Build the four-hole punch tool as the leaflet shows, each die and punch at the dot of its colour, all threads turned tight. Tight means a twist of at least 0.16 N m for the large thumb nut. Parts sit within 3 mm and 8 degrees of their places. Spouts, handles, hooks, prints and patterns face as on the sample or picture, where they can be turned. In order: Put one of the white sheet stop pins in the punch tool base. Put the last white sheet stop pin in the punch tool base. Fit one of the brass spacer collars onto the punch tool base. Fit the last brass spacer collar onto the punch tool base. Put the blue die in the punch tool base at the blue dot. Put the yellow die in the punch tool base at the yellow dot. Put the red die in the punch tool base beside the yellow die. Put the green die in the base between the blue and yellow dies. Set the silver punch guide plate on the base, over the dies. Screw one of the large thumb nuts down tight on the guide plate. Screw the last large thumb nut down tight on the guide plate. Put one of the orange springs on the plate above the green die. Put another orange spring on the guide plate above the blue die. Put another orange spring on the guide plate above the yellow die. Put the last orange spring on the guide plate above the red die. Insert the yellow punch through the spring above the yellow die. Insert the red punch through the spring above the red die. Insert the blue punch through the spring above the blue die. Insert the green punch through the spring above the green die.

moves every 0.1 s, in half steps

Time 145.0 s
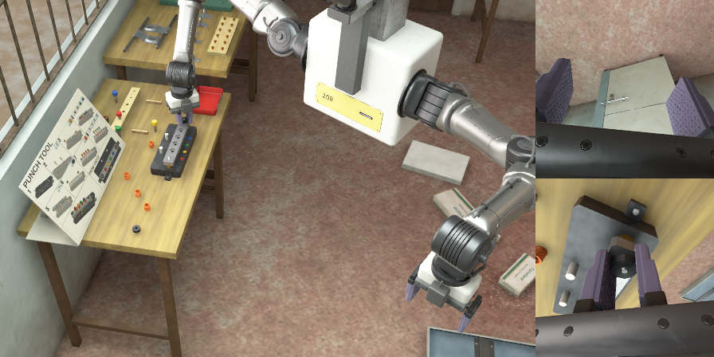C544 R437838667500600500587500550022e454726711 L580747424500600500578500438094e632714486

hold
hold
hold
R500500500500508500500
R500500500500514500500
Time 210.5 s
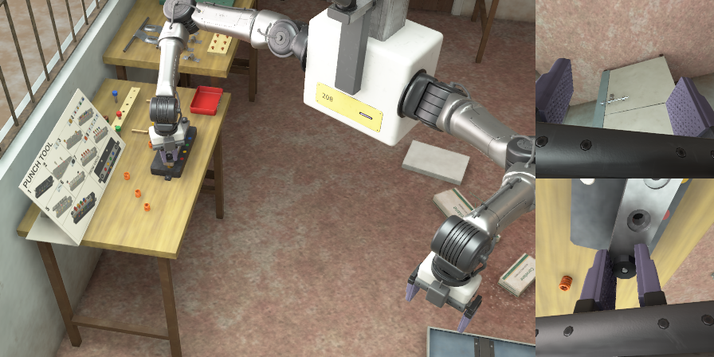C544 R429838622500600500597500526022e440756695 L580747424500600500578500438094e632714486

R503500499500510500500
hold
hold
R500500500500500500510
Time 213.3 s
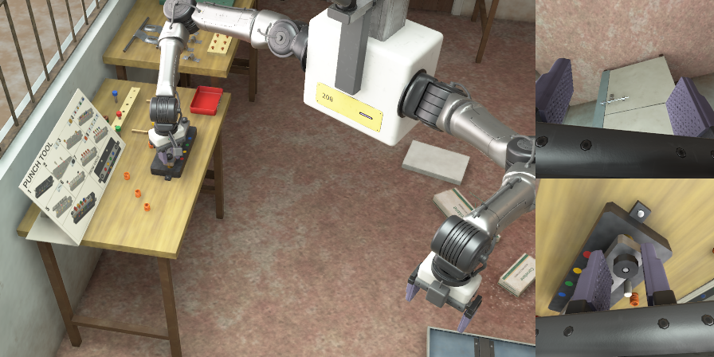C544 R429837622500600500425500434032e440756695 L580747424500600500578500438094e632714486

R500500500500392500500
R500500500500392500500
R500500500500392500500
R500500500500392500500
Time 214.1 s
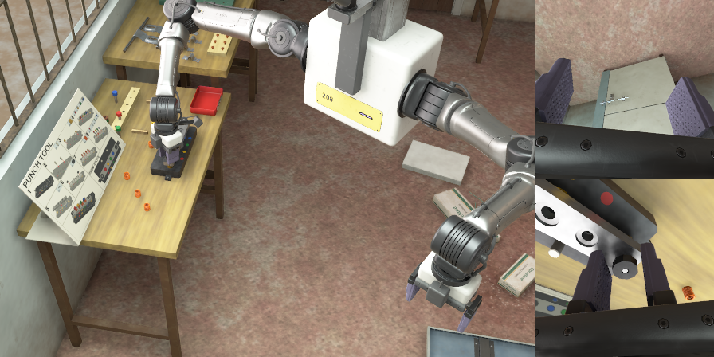C544 R429837622500600500563500422032e440756695 L580747424500600500578500438094e632714486

R500500500500416500500
R500500500502438501500
R500500500500466500500
hold
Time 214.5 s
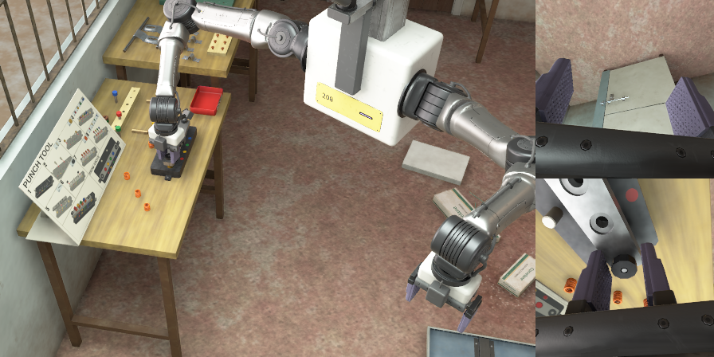C544 R429837622500600500592499460032e440756695 L580747424500600500578500438094e632714486

hold
R500500500502500501468
hold
hold
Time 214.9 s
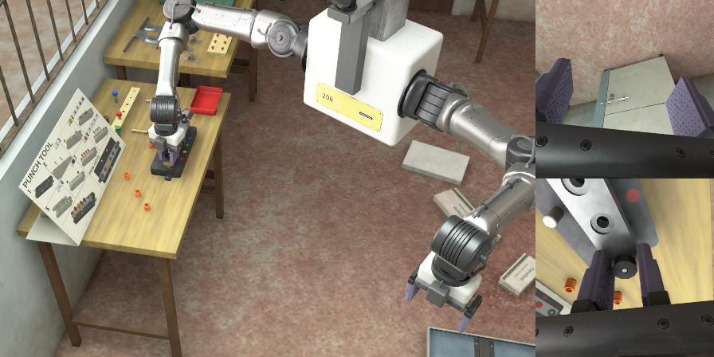C544 R429837622500600500592500460026e439756695 L580747424500600500578500438094e632714486

hold
hold
hold
R500500500498504499500
R500500500498524499500
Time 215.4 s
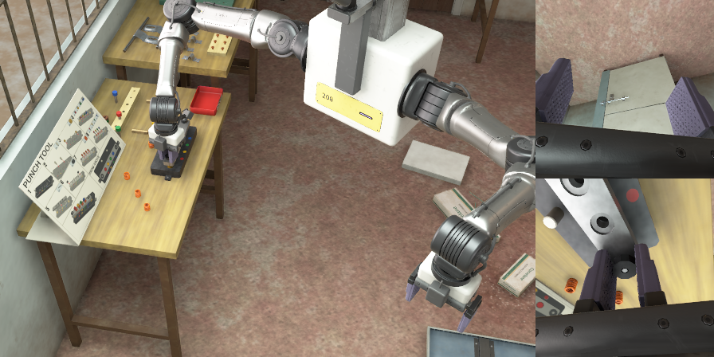C544 R429837622500600500590500457022e439756695 L580747424500600500578500438094e632714486

R500500500500546500500e497494497
R500500500500574500500
R500500500500596500500
R500500500498606499500
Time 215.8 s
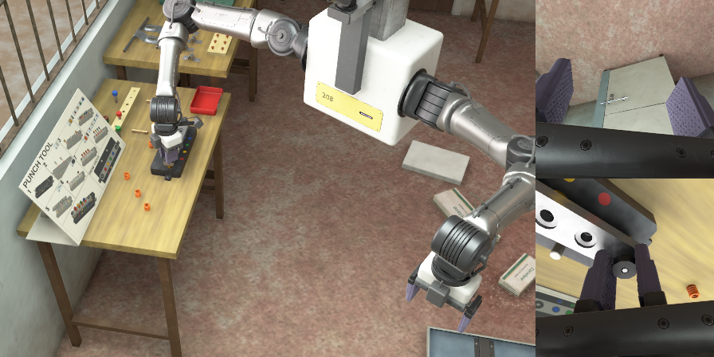C544 R429837622500600500551500414022e439755695 L580747424500600500578500438094e632714486

R500500500498608499500
R500500500498608499500
R500500500498608499500
R500500500498608499500
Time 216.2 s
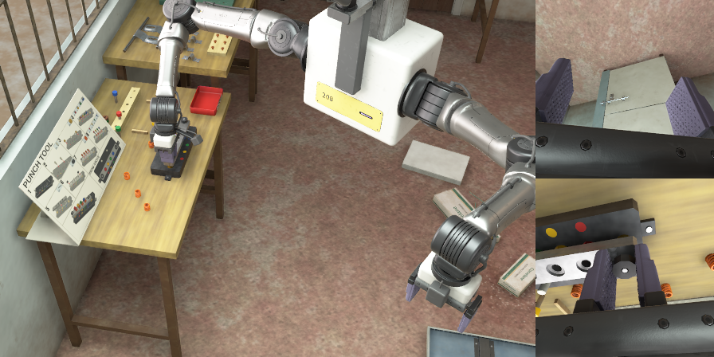C544 R429837622500600500473500404022e439756695 L580747424500600500578500438094e632714486

R500500500498608499500
R499500502500608500500
R499500502500608500500
R499500502500608500500
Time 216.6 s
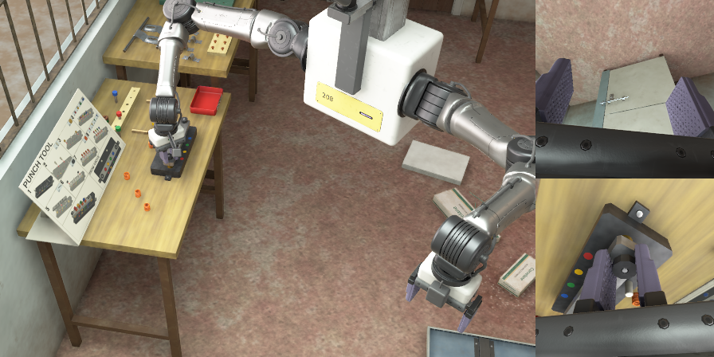C544 R429838622500600500412500453022e439756695 L580746424500600500578500438094e632714486

R499500502500608500500
R501500503500608500500
R501500503500608500500
R501500503500608500500
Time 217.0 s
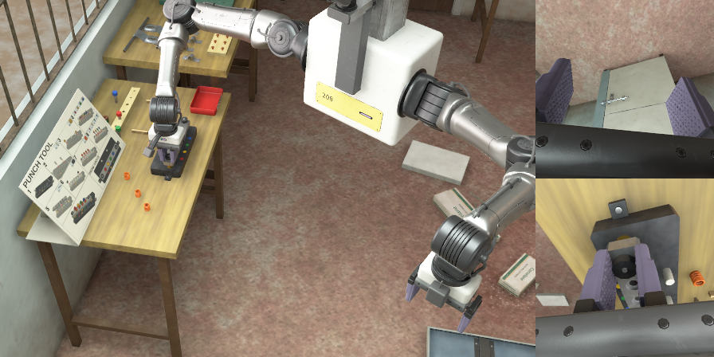C544 R429838622500600500405500531022e439756695 L580746424500600500578500438094e632714486

R501500503500608500500
R501500503500610500500
R502500501500608500500
R502500501500608500500
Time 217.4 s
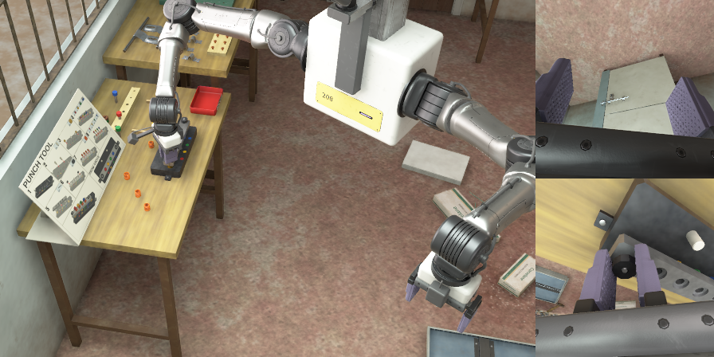C544 R429838622500600500448500586022e440756695 L580746424500600500578500438094e632714486

R502500501500608500500
R502500501500608500500
R502500501500608500500
R502500501500608500500
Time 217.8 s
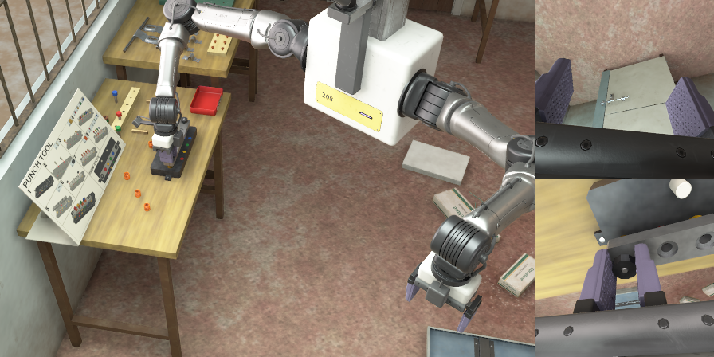C544 R429838622500600500526500596022e440757695 L580747424500600500578500438094e632714486

R502500501500608500500
R502500501500608500500
R502500501500604500500
R502500501500586500500e497494497
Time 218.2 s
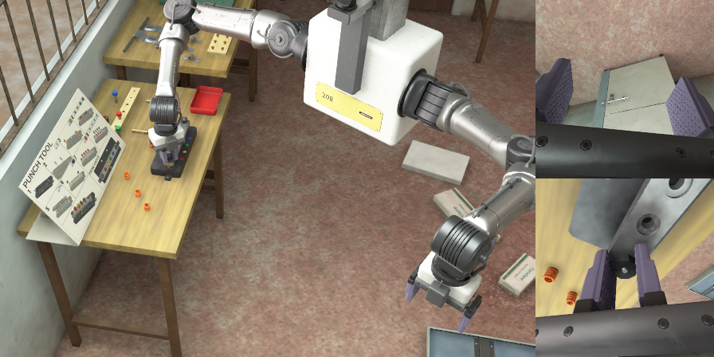C544 R429838622500600500591500542022e440757695 L580747424500600500578500438094e632714486

R502500501500562500500
R502500501500534500500
hold
hold
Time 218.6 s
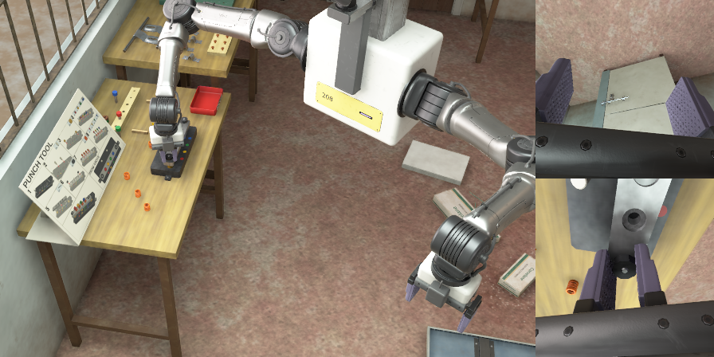C544 R429838622500600500598500521022e439756695 L580747424500600500578500438094e632714486

R500500500500500500510
R500500500500500500509
hold
hold
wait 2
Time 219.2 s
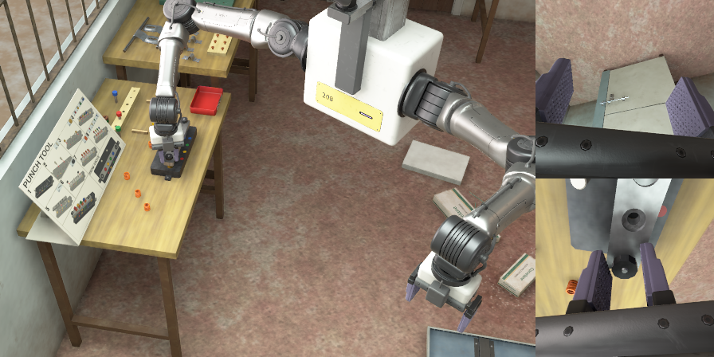C544 R429838622500600500598500521031e439756695 L580747424500600500578500438094e632714486

R500500500500496500500
R500500500500478500500
R500500500500454500500
R500500500500424500500
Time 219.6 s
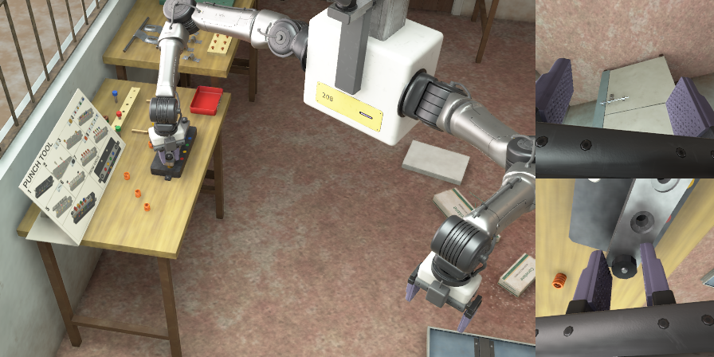C544 R429838622500600500593500538031e439756695 L580747424500600500578500438094e632714486

R500500500500404500500
R500500500500394500500
R500500500500392500500
R500500500500392500500
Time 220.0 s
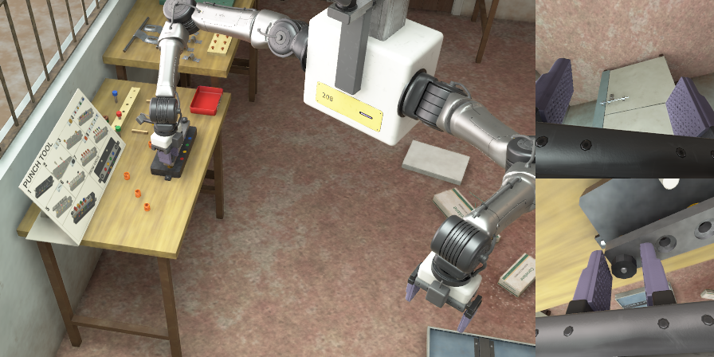C544 R429838622500600500532500595031e439756695 L580747424500600500578500438094e632714486

R500500500500392500500
R500500500500392500500
R500500500500392500500
R500500500500392500500
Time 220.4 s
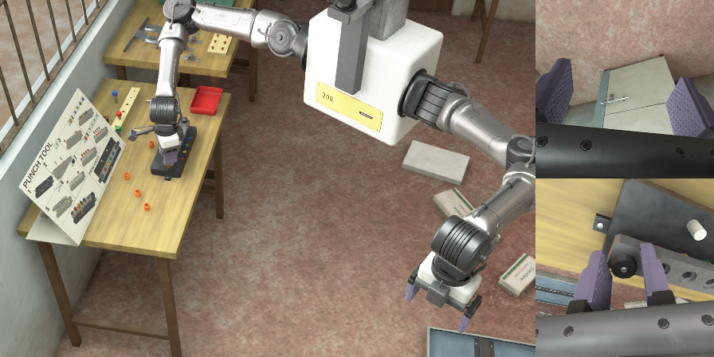C544 R429838622500600500454500589031e439756695 L580747424500600500578500438094e632714486

R500500500500392500500
R500500500500392500500
R500500500500392500500
R500500500500392500500
